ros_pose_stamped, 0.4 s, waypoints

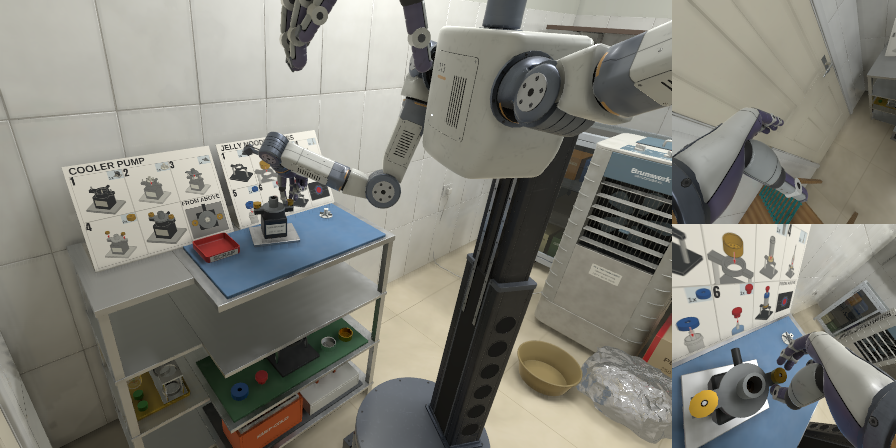R 411 -398 147, 0 0 -100, -62 -79 0, 30, tips 15 24 124, 24 70 125, 6 69 125, -10 40 66, -22 39 60. L 442 400 646, 0 0 -100, -100 0 0, 96, tips 15 12 123, 21 -106 124, 4 -106 125, -13 -107 122, -28 -104 102. Camera 548 763 676, -22 -86 -47, -97 22 6
right_pose: {position: {x: 0.4114, y: -0.3977, z: 0.1465}, orientation: {x: 0.945, y: -0.327, z: -0.001, w: 0.002}}
right_gripper: {position: 0.0304}
right_thumb: {thumb_x: 0.0152, thumb_y: 0.0241, thumb_z: 0.1244}
right_index: {index_x: 0.0236, index_y: 0.0697, index_z: 0.1251}
right_middle: {middle_x: 0.0060, middle_y: 0.0693, middle_z: 0.1252}
right_ring: {ring_x: -0.0100, ring_y: 0.0401, ring_z: 0.0665}
right_little: {little_x: -0.0216, little_y: 0.0393, little_z: 0.0595}
left_pose: {position: {x: 0.4422, y: 0.3998, z: 0.6461}, orientation: {x: 0.707, y: -0.707, z: 0.000, w: 0.000}}
left_gripper: {position: 0.0960}
left_thumb: {thumb_x: 0.0150, thumb_y: 0.0120, thumb_z: 0.1231}
left_index: {index_x: 0.0211, index_y: -0.1057, index_z: 0.1242}
left_middle: {middle_x: 0.0040, middle_y: -0.1062, middle_z: 0.1253}
left_ring: {ring_x: -0.0125, ring_y: -0.1069, ring_z: 0.1215}
left_little: {little_x: -0.0281, little_y: -0.1044, little_z: 0.1022}

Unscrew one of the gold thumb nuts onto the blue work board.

right_pose: {position: {x: 0.4114, y: -0.3981, z: 0.1377}, orientation: {x: 0.945, y: -0.327, z: 0.000, w: 0.001}}
right_gripper: {position: 0.0211}
right_thumb: {thumb_x: 0.0152, thumb_y: 0.0291, thumb_z: 0.1245}
right_index: {index_x: 0.0236, index_y: 0.0679, index_z: 0.1251}
right_middle: {middle_x: 0.0060, middle_y: 0.0643, middle_z: 0.1252}
right_ring: {ring_x: -0.0101, ring_y: 0.0405, ring_z: 0.0663}
right_little: {little_x: -0.0213, little_y: 0.0391, little_z: 0.0599}
left_pose: {position: {x: 0.4423, y: 0.4002, z: 0.6461}, orientation: {x: 0.707, y: -0.707, z: 0.000, w: 0.000}}
